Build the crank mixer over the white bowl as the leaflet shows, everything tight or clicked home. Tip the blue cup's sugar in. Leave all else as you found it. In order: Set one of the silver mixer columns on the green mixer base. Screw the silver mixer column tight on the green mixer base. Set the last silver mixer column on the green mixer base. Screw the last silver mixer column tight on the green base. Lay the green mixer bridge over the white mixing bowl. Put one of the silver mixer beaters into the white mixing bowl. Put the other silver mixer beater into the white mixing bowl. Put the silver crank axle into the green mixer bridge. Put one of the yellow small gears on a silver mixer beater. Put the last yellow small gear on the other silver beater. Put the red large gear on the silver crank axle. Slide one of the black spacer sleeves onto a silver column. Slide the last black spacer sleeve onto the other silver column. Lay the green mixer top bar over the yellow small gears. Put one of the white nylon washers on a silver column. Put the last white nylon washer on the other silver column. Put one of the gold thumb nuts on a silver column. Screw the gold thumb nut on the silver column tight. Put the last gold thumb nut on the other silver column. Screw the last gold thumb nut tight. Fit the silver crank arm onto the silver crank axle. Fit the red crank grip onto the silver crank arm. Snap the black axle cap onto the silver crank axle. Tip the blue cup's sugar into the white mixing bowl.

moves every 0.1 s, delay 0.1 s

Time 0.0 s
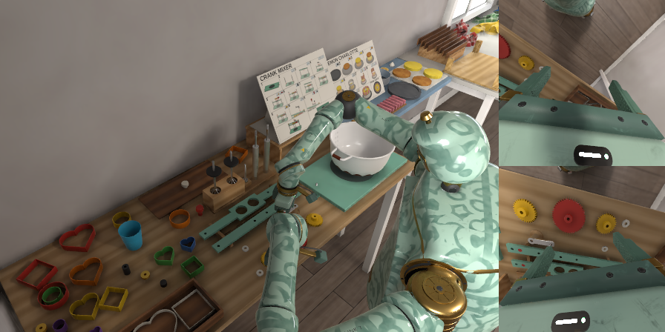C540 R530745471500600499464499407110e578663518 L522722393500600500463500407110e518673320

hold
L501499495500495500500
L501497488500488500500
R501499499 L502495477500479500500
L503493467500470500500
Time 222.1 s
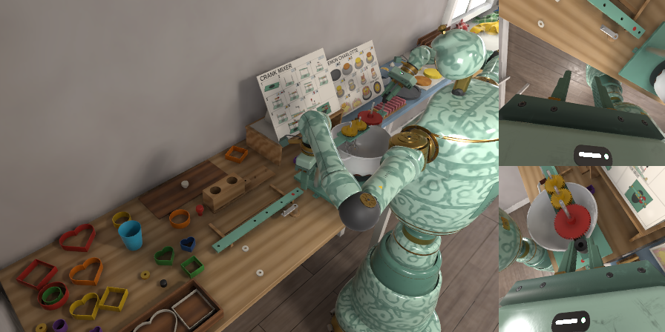C540 R643715616440573468453500588021e746671615 L546708475500600500552500585040e565667407

R499504501
R498503500
R499501498
R500502497
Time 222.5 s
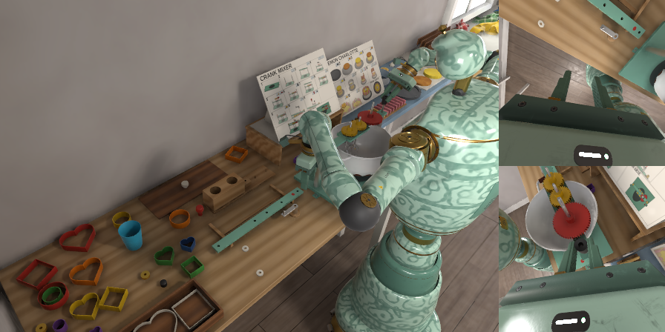C540 R643716616440573468453500588021e746672616 L546708475500600500552500585040e565667407

R502502497
R503502499
R502501502
R501501503
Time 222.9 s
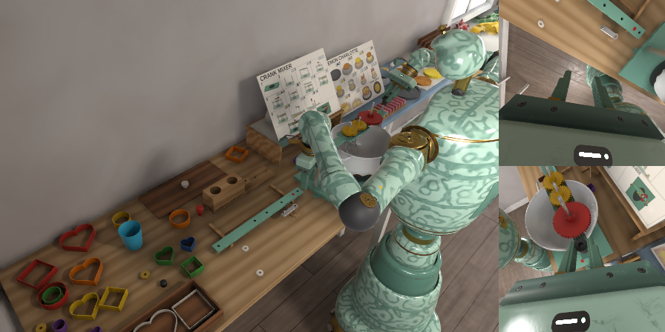C540 R644717616439573468453499588021e746672615 L546708475500600500552500585040e565667407

R499501502
R498501501
R498501500
R499501499
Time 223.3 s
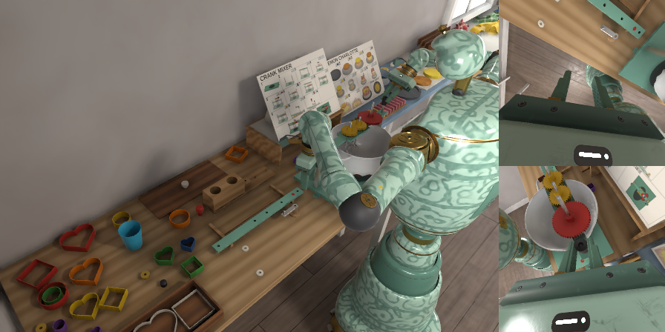C540 R643717616440573468453500588021e746672616 L546708475500600500552500585040e565667407

R501502499
R501501500
hold
hold
R500507500
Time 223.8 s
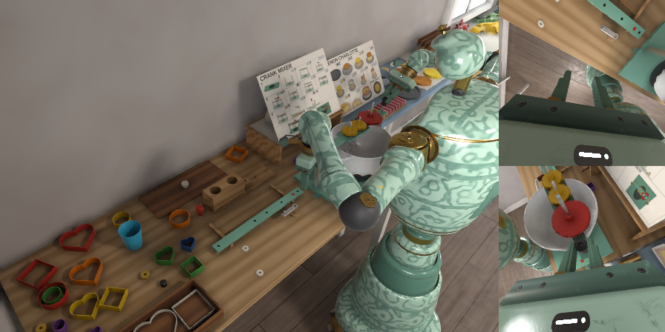C540 R643718616440573468453500588021e746672616 L546708475500600500552500585040e565667407

R500515500
R500518500
R500517500
R501514500
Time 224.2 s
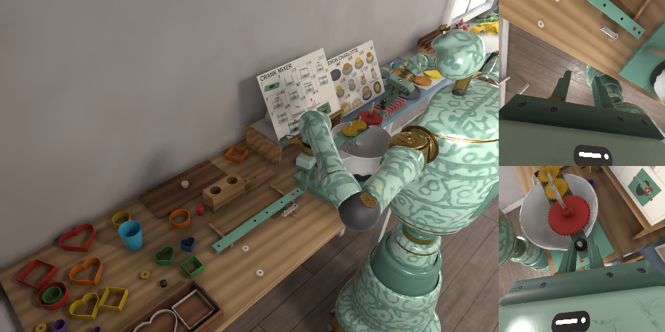C540 R643723616440573468453500588021e745673616 L546708475500600500552500585040e565667407

R501509500
R500504500
hold
R500502500
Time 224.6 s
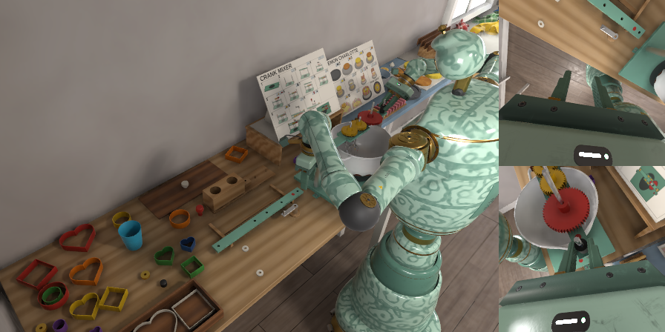C540 R643727616440573468453499588021e745674616 L546708475500600500552500585040e565667407

hold
L499501501500501500503
R500500500 L495506504500507500500
R500499500500500499510 L490512508500516500503
L483520513500527500500
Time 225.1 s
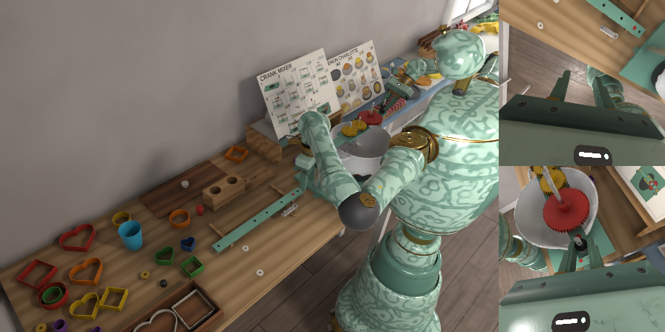C540 R643727616440573468453499588021e745674616 L545708475500600500554500584043e564667407

R500497500 L477527517500536500504
R500491500 L473532519500541500500
R500483500 L472533521501543500500
R500472499 L472534521501544500500
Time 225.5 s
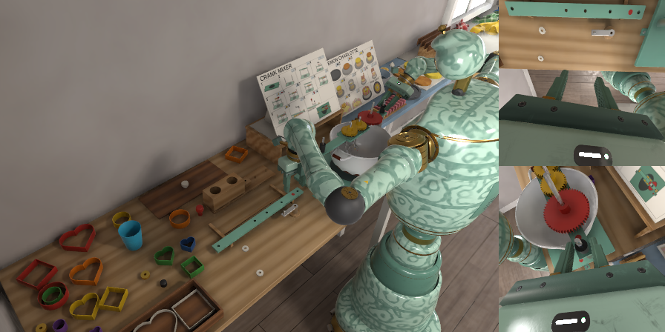C540 R643726616440573468453500588031e745673616 L537719481501600499585500552050e557669414

R503464499 L472534520501544501500
R513465500502503496500 L471534521501544501500
R525472502504507490500 L472533521500543500503
R538486503505511485500 L474531519500541501500
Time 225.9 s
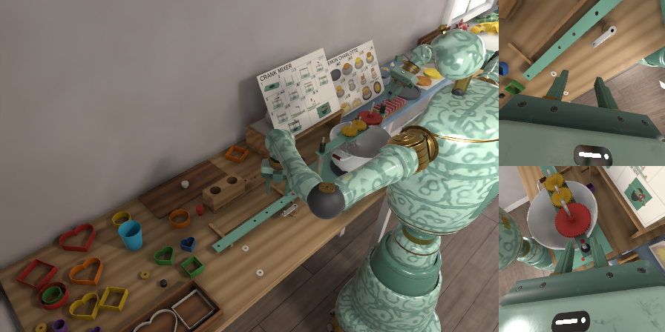C540 R646712616441575471455499589031e748671614 L522736492501600500598499479050e548675424

R548498504506513482500e520506481 L477528517501537501500
R553503504506514480500e519510482 L483520513501527501500e492507517
R554503504506514479500 L488512508500517501500
R554503503504514478500 L494504504500509501500
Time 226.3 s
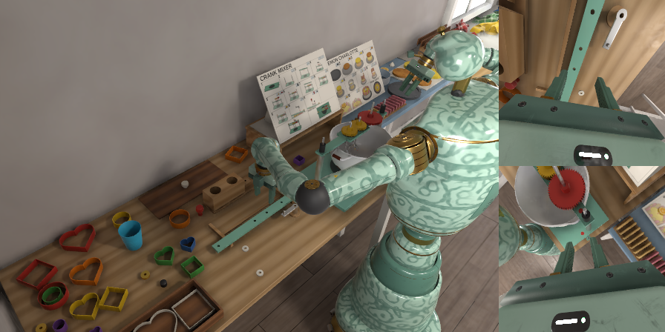C540 R665709618458590488473500596031e756674606 L513748499501600500573499432053e543682434

R554503502503514477500 L499502501
R549502502502513479500 L500500500
R542501501501512482500
R531501501500508487500
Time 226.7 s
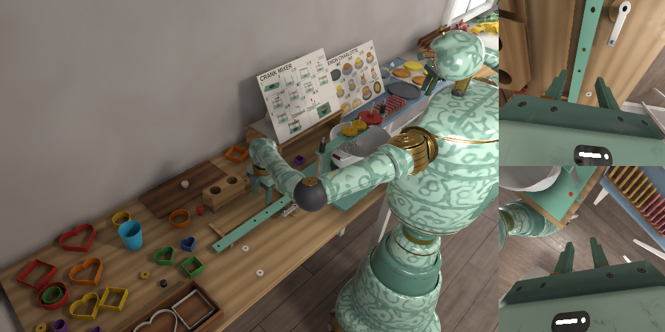C540 R688709619486599499494500600031e762675600 L511749500500600500568500426053e542682436

R520501501499505491500
R510501500
hold
hold
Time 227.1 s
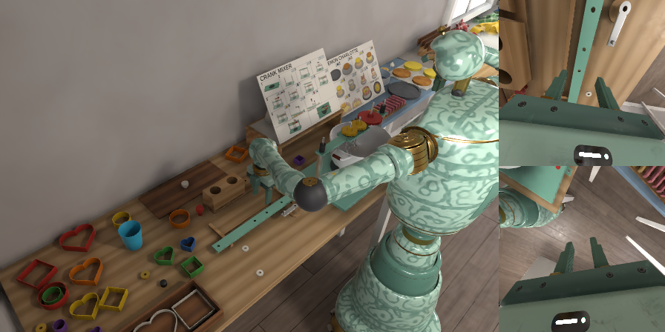C540 R698709620499600500503500600031e764674598 L511749500500600500568500427053e542682436

hold
hold
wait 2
L500508500
L500518500
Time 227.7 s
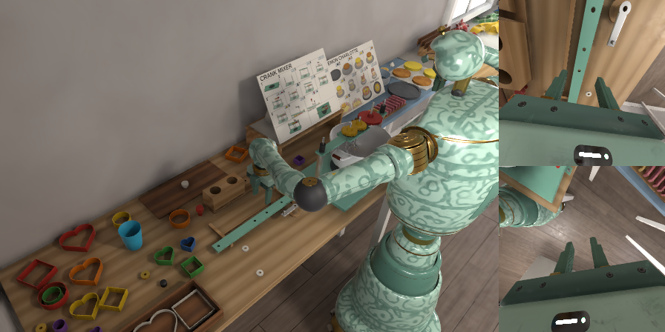C540 R698710620500600500503500600031e763674598 L511749500500600500568500427053e542682436

L500528501
L500535501
L501537501
L501534500
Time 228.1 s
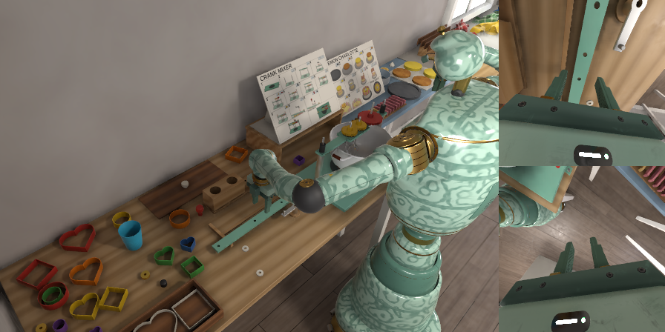C540 R698710620500600500503500600031e763674598 L511761501500600499568500427053e541686438

L500526500
L500519500
L501514500
L500510499
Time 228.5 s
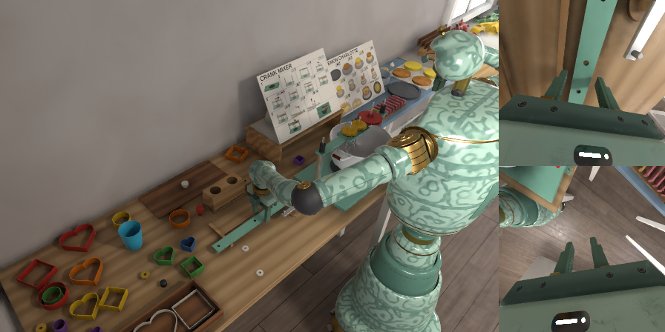C540 R698710620500600500503500600031e763674598 L511774501500600499568500427053e541691441

L500505500
L500501500
hold
L500499500500500500460
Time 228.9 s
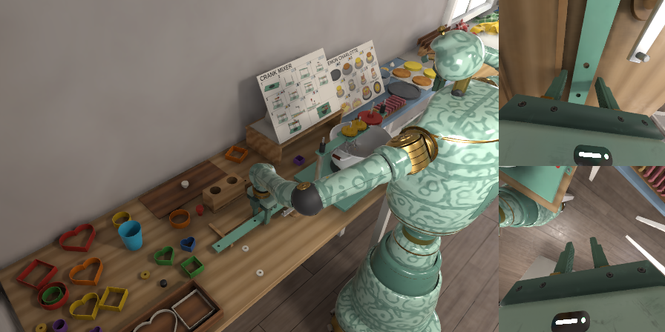C540 R698710620500600500503500600031e763674598 L511777501500600500568500427053e541692442

L500500500500500500460
L500500500500500500462
hold
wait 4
L500491501
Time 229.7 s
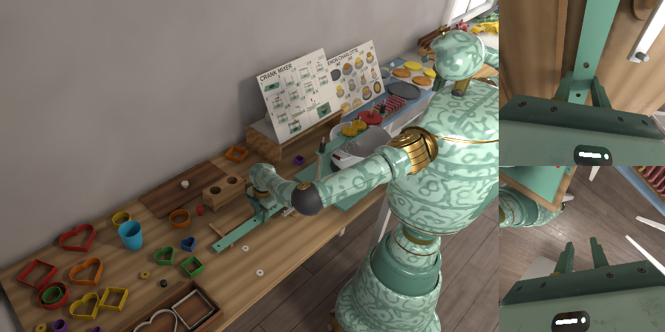C540 R698710620500600500503500600031e763674598 L511776501500600500568500427034e541692442

L501482504
R501499500 L504475518
L507473532
L510473542
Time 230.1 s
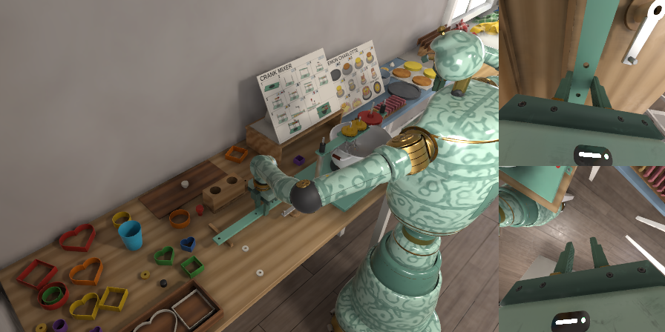C540 R698709620500600500503500600031e763674598 L512769506500600499568500427034e541690443

L512475545501500500500
L515476546
L516476545
L517475544
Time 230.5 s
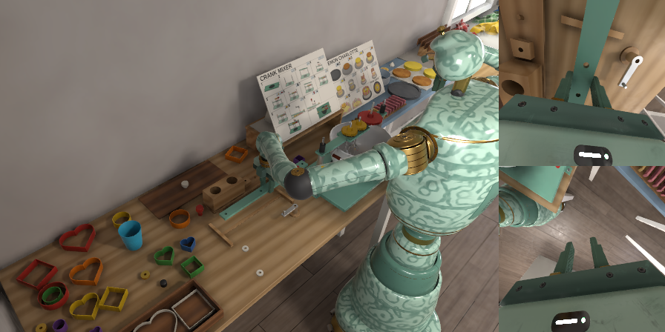C540 R698709620500600500503500600031e763674598 L516759523500600500568500427034e537690455

L519474543
L521474542
L523474541
L525473539
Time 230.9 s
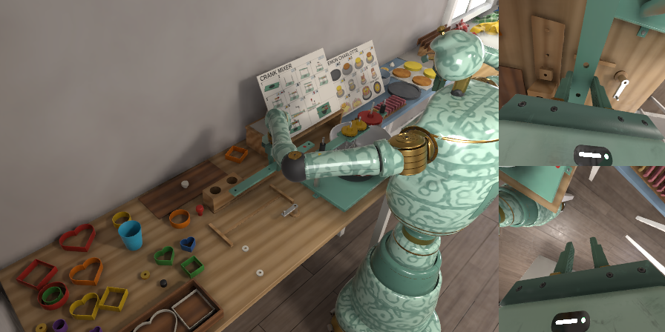C540 R698709620500600500503500600031e763674598 L525749543500600500568500427034e536688471

L528473537
L530473535
L531474534
L534474532
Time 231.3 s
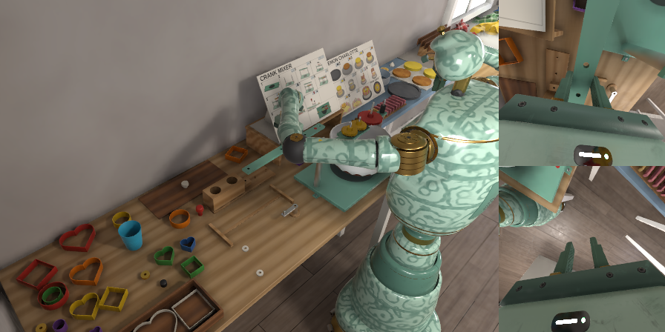C540 R698709620500600500503500600031e763674598 L538736561500600500568500427034e537683487

L537475530
L538475528
L539475525
L542475522e516491530
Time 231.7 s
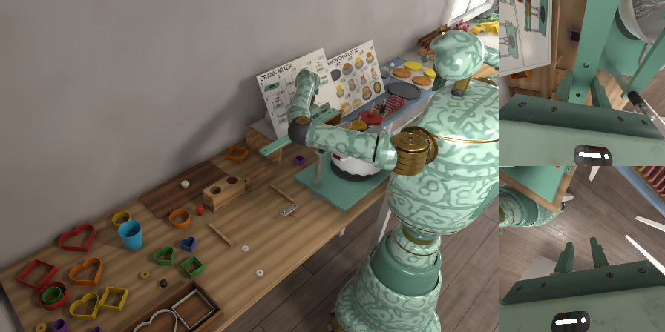C540 R698709620500600500503500600031e763674598 L552727573500600500568500427034e542677502

L544475520
L545475517
L545475515
L546476512
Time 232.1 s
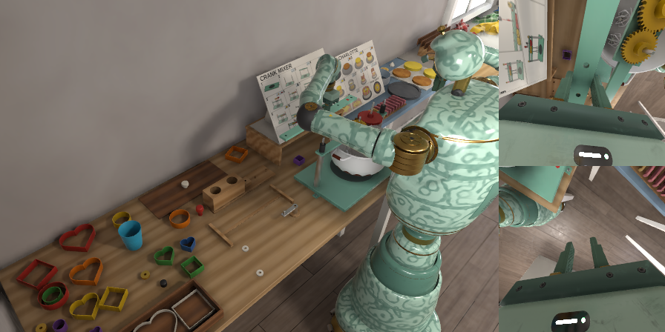C540 R698709620500600500503500600031e763674598 L573715583500600500568500427034e549672515

L548477510
L548478507
L549480505
L551485503e525497520
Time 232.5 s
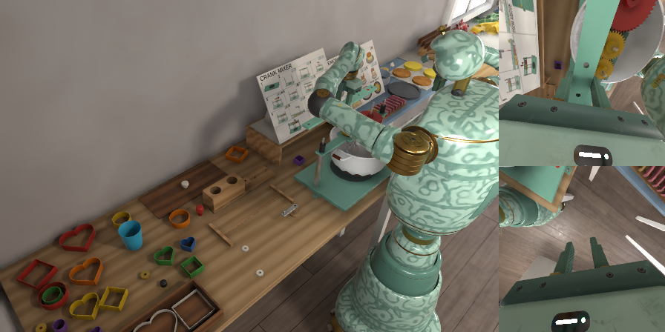C540 R698710620500600500503500600031e763674598 L592707588499600499568500427034e559666525

Re499503501 L551491501e526503520
L548495500e525500517
L542496498
L531496497501500499500
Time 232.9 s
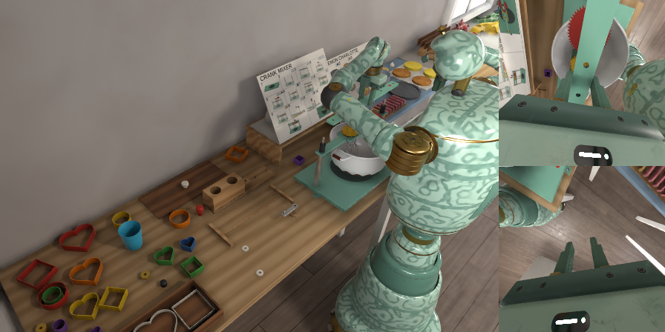C540 R698709620500600500503500600031e763675598 L616702589499600499568500427034e570665534

L520497498
L509498499
hold
hold
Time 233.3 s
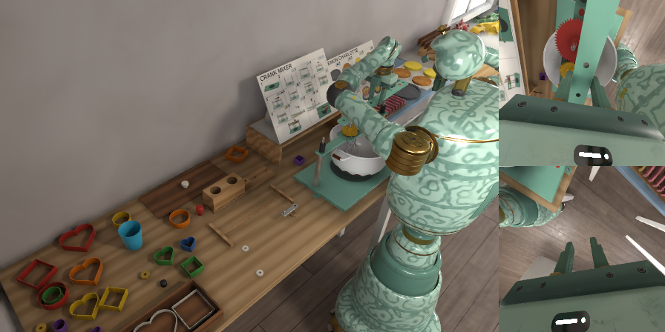C540 R698710620500600500503500600031e763674598 L624702588500600500568500427034e575665537

hold
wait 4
L491500496
L482502492499500501500
L472504487
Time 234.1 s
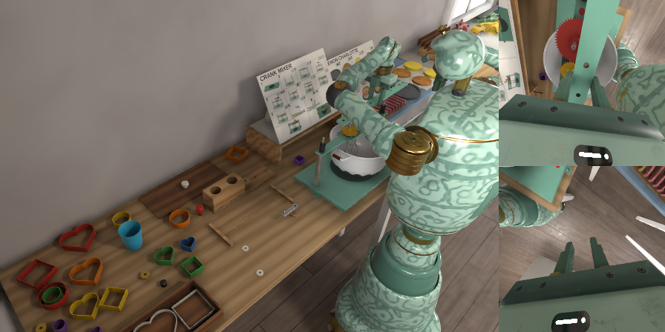C540 R698710620500600500503500600031e763674598 L623702588500600500568500427034e574665536

L466504485
L471505488
L480506491
L490508495499500501500
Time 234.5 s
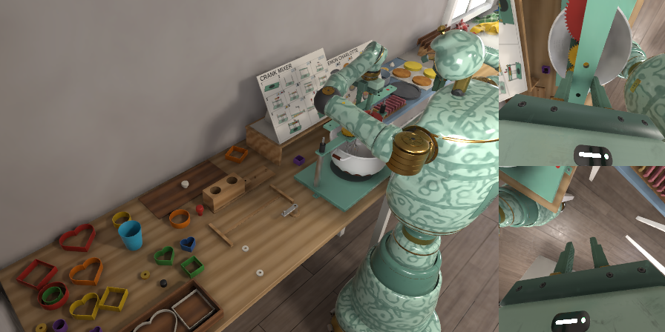C540 R698709620500600500503500600031e763674598 L611704583500600500568500427034e563667529

L496508498e498509499
L499504499e500507501
L501500499e500502500
Le500499500
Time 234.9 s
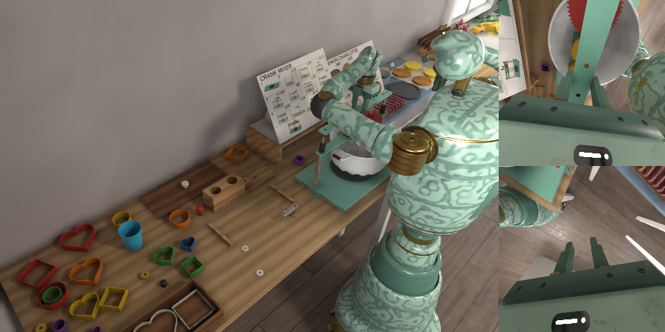C540 R698710620500600500503500600031e763675598 L607708581499600499568500427034e561670528

hold
hold
L500498501500501500500
L500499501
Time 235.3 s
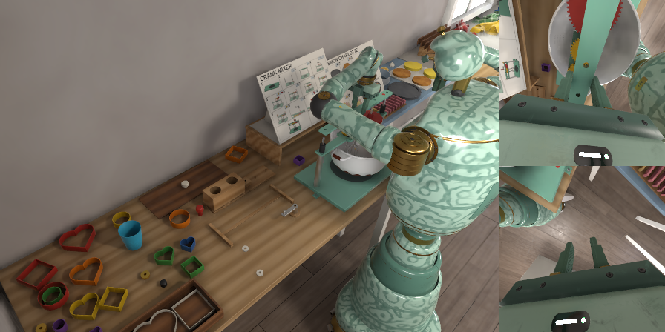C540 R698710620500600500503500600031e763675598 L607708581499600499568500427034e561670528

L500501500
L500503499
L500504499
L500504499
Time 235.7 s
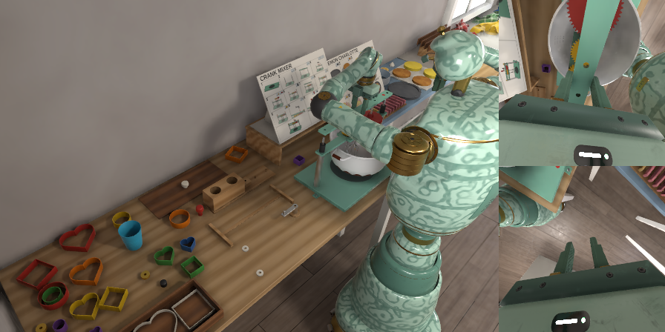C540 R698709620500600500503500600031e763675598 L607709581499600499567500426034e561670528

hold
hold
hold
hold
L500499499500499500500
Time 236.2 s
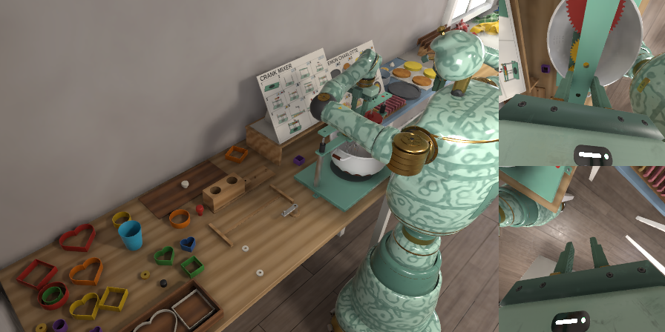C540 R698709620500600500503500600031e763675598 L607711581499600499567500426034e561671528

L500504499
L500509499
L500511499
L500510500
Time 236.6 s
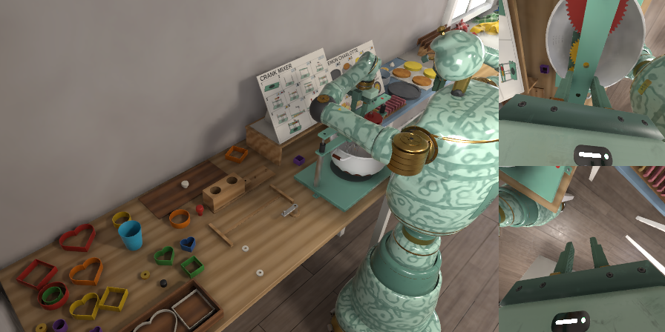C540 R698709620500600500503500600031e763675598 L607714581499600499568500427034e561673528

L500506499
hold
hold
hold
L500501500
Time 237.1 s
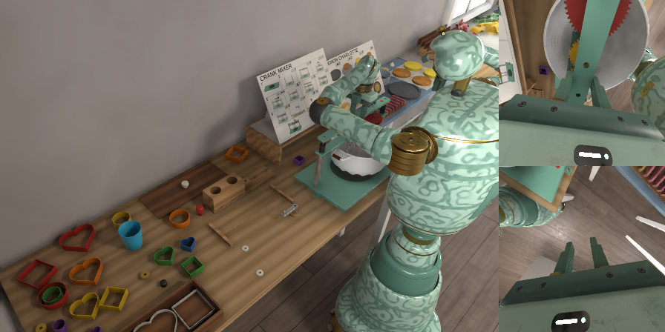C540 R698709620500600500503500600031e763675598 L607717581499600499568500427034e561675528

L500503500
L500504500
L500504499
hold
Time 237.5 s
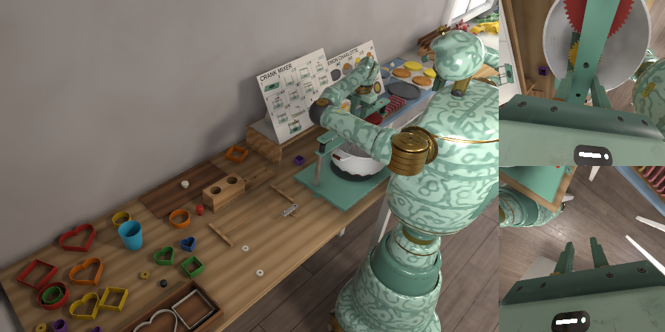C540 R698709620500600500503500600031e763675598 L607718581499600499568500427034e561676528

hold
hold
L500501499
L499503498
L501502498
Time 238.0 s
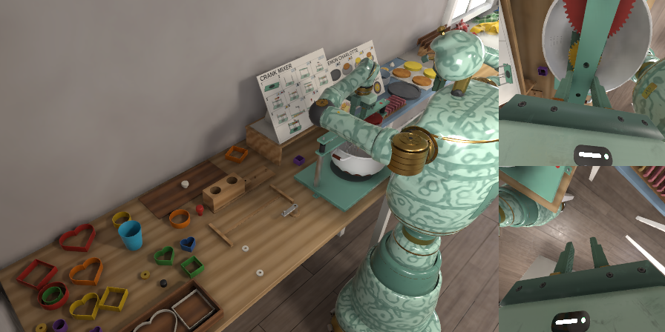C540 R698709620500600500503500600031e763675598 L606720581499600499568500427034e561677527

L502500498
L503499500
L502499502
L500499502
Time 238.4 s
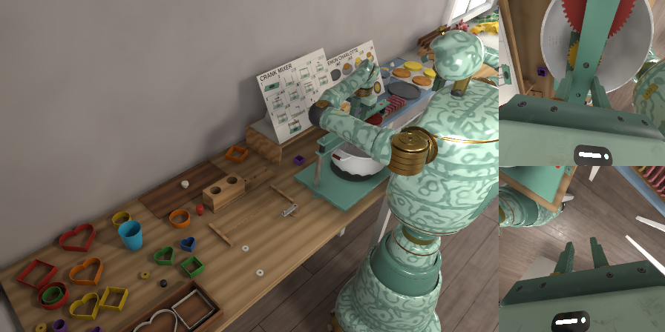C540 R698710620500600500503500600031e763675598 L607721581499600499568500427034e561678527

L498499502
L498499500
L498499498
L499499497
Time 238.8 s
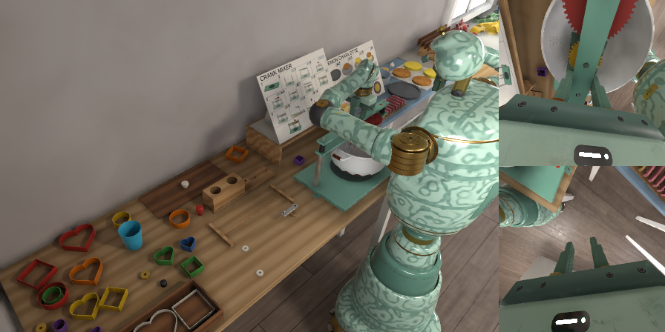C540 R698709620500600500503500600031e763675598 L607721581499600498568499427034e561678527

L501499497
L502500499
L501501501
L500503501
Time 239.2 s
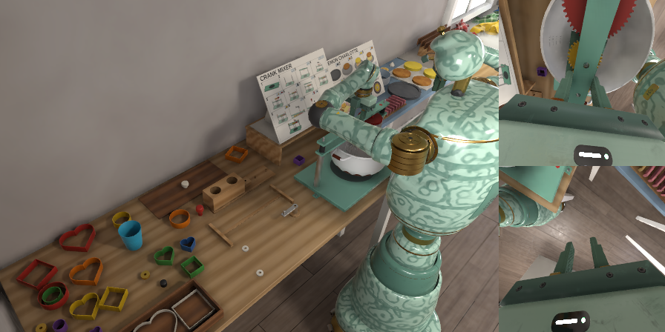C540 R698710620500600500503500600031e763675598 L606721581499600499568500427034e561678527

L500504500
hold
hold
L500499499
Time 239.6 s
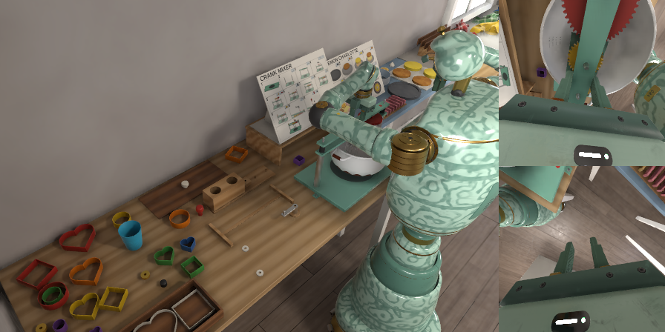C540 R698709620500600500503500600031e763675598 L607722581499600499568500427034e561679527

L500499499500500500518
hold
hold
hold
L500498500
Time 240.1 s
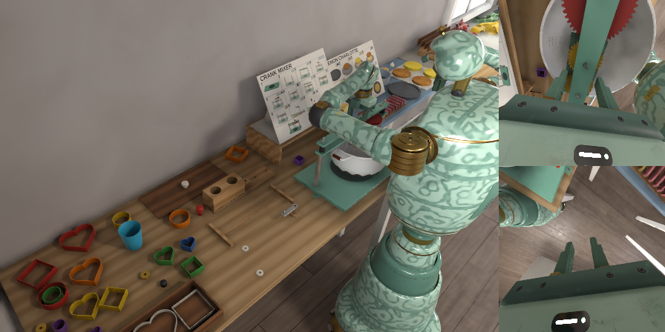C540 R698709620500600500503500600031e763675598 L607722581499600499568500427052e561679527

L500490500
L499481498
L491476490500502500500
L481476480500504500497e482488483
